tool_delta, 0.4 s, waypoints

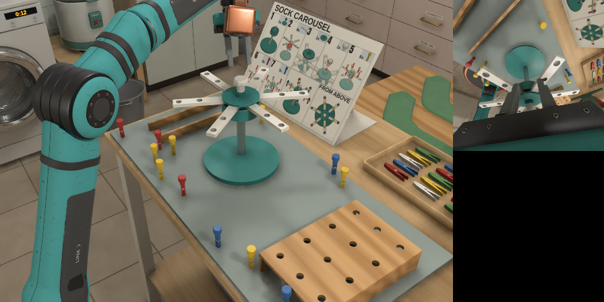R 18 556 1109, 7 92 -38, 99 0 17, 35. Camera 807, -2 61 79, 100 3 0

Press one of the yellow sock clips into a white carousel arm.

R598519537476456465500
